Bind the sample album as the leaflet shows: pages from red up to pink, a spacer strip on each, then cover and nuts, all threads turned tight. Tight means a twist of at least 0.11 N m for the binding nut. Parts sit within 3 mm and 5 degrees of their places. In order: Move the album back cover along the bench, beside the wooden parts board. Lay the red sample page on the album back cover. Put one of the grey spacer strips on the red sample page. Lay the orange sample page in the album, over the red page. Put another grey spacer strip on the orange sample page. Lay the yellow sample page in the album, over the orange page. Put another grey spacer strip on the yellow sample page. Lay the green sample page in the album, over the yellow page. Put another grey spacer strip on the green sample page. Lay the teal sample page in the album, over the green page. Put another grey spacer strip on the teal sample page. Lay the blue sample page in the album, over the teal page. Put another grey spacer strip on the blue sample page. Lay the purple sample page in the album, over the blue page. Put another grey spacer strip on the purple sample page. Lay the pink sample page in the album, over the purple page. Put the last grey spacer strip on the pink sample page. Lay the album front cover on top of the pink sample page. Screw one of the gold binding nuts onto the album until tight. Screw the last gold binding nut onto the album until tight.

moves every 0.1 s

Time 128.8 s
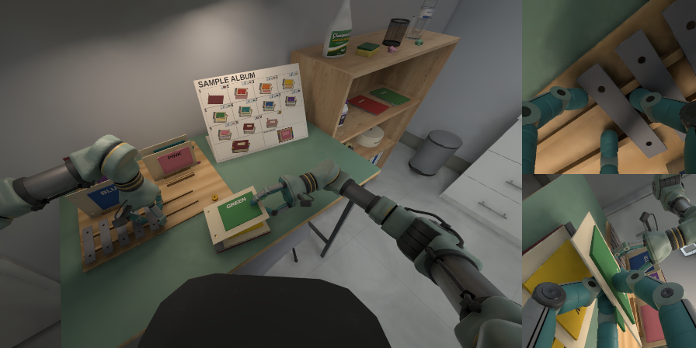C547 R493625333408512463462445575000t500493646i509506647m494501645e587609297 L417638331500600500411500455045t500530647i526485647m473485647e368579281

R501505499
R501504499
R501503499
R501502498
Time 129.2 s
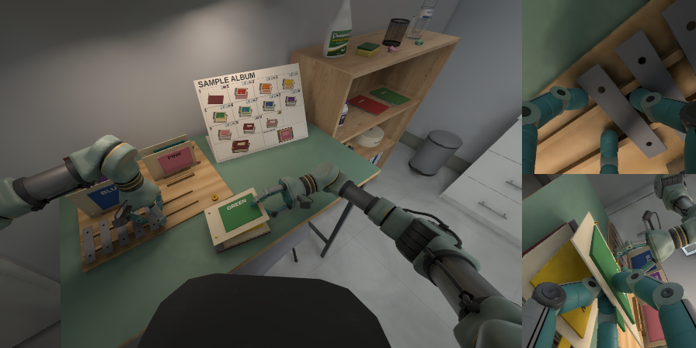C547 R493627333408512463462445575000t500493646i509506647m494501645e587610297 L417638331500600500411500455045t500530647i526485647m473485647e368579281

hold
hold
hold
R501501499501500499500t500517489i476485482m521490484 Lt500495500i496502500m504502500
R500503499502500497500t500513493i480488487m517492489 Lt500494500m505502500
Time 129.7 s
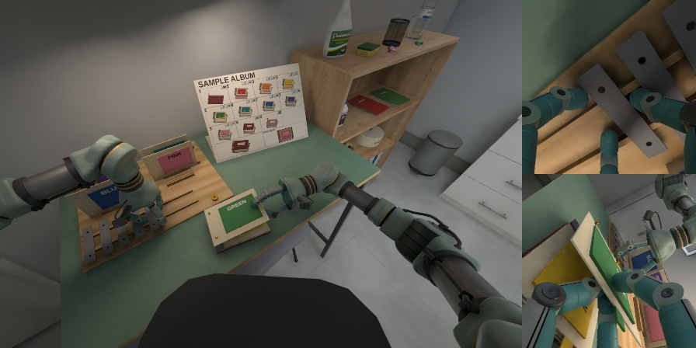C547 R493628333408512463462445575000t500493646i509506647m494501645e586610297 L417638331500600500411500455043t500529647i526485647m474485647e368579281

R500506498503500494500t500511494i483490489m514494491 Lt500494500i496502500m505502500
R500508498504500491500t500509495i486491491m512495493 Lt500494500i496502500m505503500
R501510498505500489500t500508496i487492493m510496495 Lt500499500i496503500m505503500
R502509499505500488500t500507497i489493494m509497496 Li500501500
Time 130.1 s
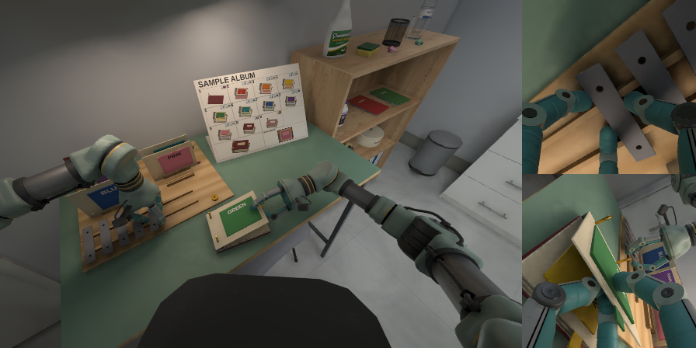C547 R493631333410523463457446572002t500492646i510506647m494502645e587608298 L417638331500600500411500455034t500524648i522487647m479487647e368579281

R502507499504500490500t500506497i490494494m508497496 Lt500500499m506504499
R501504499503500493500t500505498i492495496m506498497 Lm506504499
Rt500502499i497498499m502499499 Lt500497499i499501499m501502499
Rt500500499i501500500m500501500 Lt500493498i494503498m503503498
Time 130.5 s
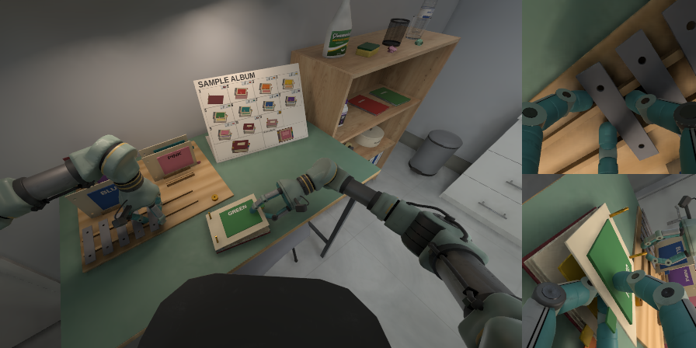C547 R493634333412533465452447570003t500491647i510506647m493501646e589606299 L417638331500600500411500455032t500526647i522487647m483489647e368579281

Rt500498500i502501500m499501500 Lt500491497i492505497m504504497
Rt500497499i503502499m498502499 Li494504498
Rt500496500i503502500m496503500 Li497504499m504505498
Rt500495499i504502499m494506500 Lt500494498i499504499
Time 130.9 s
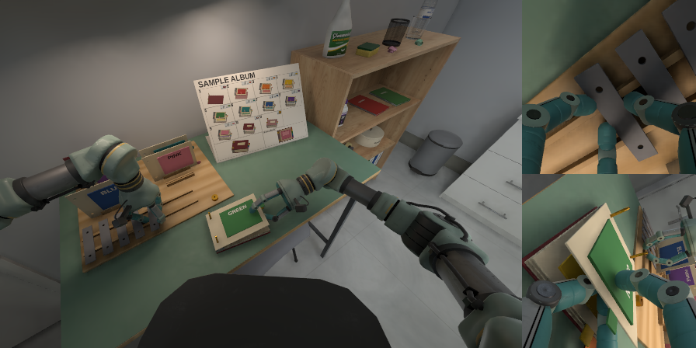C547 R493634333412533465452447570009t500488646i513508647m491503646e589606299 L417638331500600500411500455027t500524647i517488645m484488646e368579281

Rt500496500i501500500 Lm503506498
hold
Rm499502501
hold
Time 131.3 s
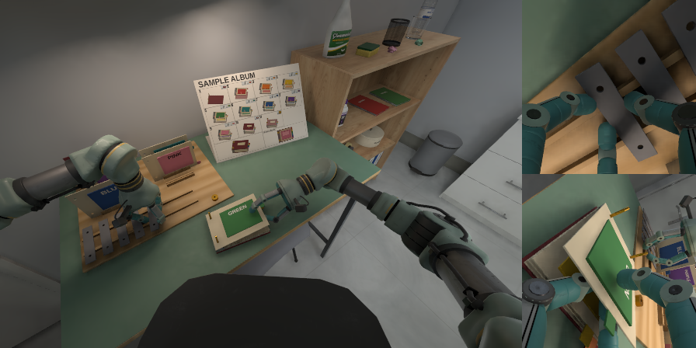C547 R493634333412533465452447570017t500484646i514508647m486507646e589606299 L417638331500600500411500455027t500524647i518489646m484489646e368579281

hold
R501499499
R503499500 Li499504499m502507498
R507499501
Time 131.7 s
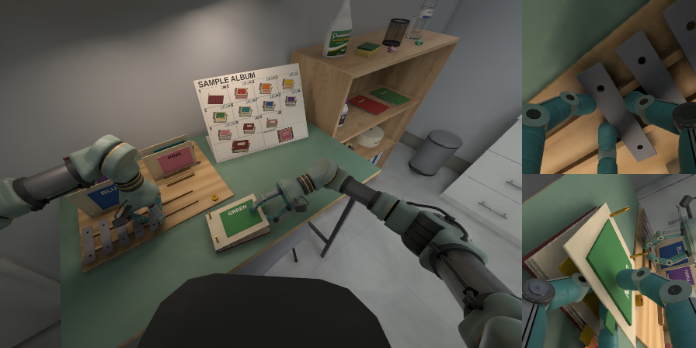C547 R493634333412533465452447570017t500484646i514508647m486508647e589606299 L417638331500600500411500455027t500525647i518489646m484489646e368579281

R513498503
R518498506
R521499508 Li500504499m502506498
R523498508t500497501i503501500m498502500 L501498499
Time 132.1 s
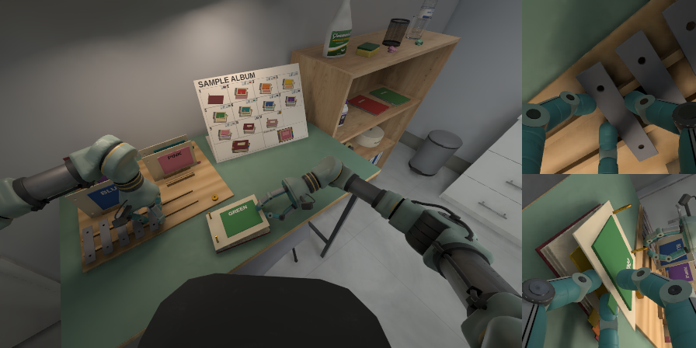C547 R498634335412533465452447570017t500484646i514508647m486508647e591604299 L417638331500600500411500455028t500525647i518489646m484490646e368579281

R524495508 L501493499
R525490509i502501500 L501488499
R526485509t500499500 L501484499
R525481509 L501483498500502500500
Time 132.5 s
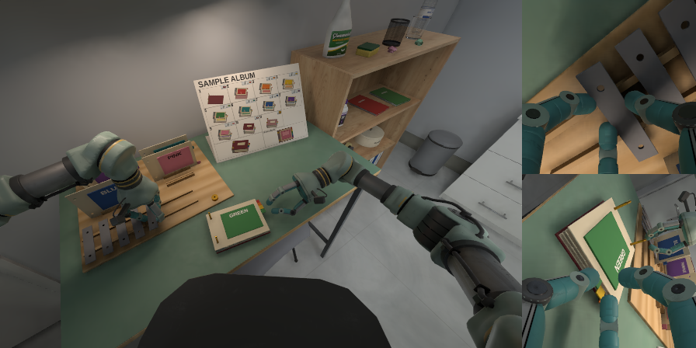C547 R507631339412533465452447570022t500481647i516509647m484509647e594601299 L417635331500600500411500455028t500525647i518489646m484490646e368577281

R520482507 L502485498500509500500
R515485505 L504488498500519500500
R508492502 L508487497500534500500
L512483496500547500500
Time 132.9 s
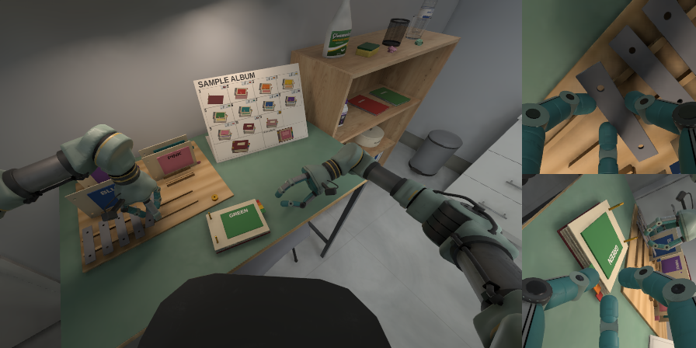C547 R513627342412533465452447570022t500481647i516509647m484510647e596597300 L418631331500600500404500473028t500525647i518489646m484490646e367575282

R501498499 L517479495500556500500
L520478494500559500500
L523480493500559500500
L526484492500559500500
